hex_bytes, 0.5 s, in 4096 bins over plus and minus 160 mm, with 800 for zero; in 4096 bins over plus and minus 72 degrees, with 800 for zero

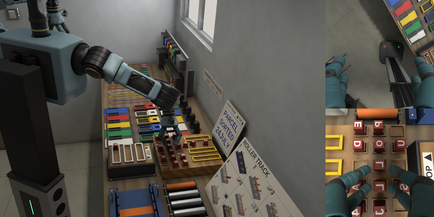R 54 864 1199, 8 89 -45, -98 0 -18, 30, tips 19 -23 131, 19 23 131, -19 23 131, -19 -23 131. L -511 446 1473, 0 100 0, 91 0 -42, 112, tips 19 66 131, 19 -66 131, -19 -66 131, -19 66 131. Base. Camera 911, 1 49 87, 100 -2 0

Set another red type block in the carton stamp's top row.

7EA80482D800800800BE48008238018007DF8008007E180080081F800800800800800800800000800800800800800800800800800800800800800800800
